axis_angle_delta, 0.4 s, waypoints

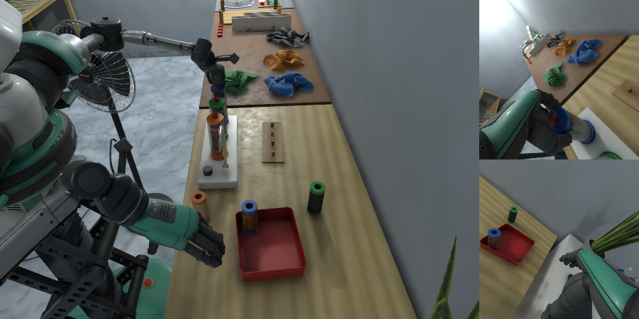R 421 -252 304, 0 0 -100, 100 0 0, 96, tips 15 -12 123, 21 106 124, 4 106 125, -13 107 122, -28 104 102. L 437 513 184, -1 0 -100, -20 -98 0, 49, tips 17 -16 125, 21 -79 125, 4 -80 126, -13 -72 122, -28 -87 110. Base. Camera 539 -586 806, -3 75 -66, 100 0 -4

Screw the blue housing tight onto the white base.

right position: 0.0 0.1 0.0; rotation: -0.99 -0.05 -0.12 0.1; thumb: 0.0 0.0 0.0
left position: -0.1 0.1 -0.2; rotation: -0.01 0.00 -1.00 49.7; gripper: 3.6; thumb: -0.3 -1.0 -0.2; index: 0.0 0.8 0.0; middle: 0.0 0.6 -0.1; ring: 0.0 0.1 0.0; little: 0.0 -0.3 -0.1
base: 0.0 0.0 0.0
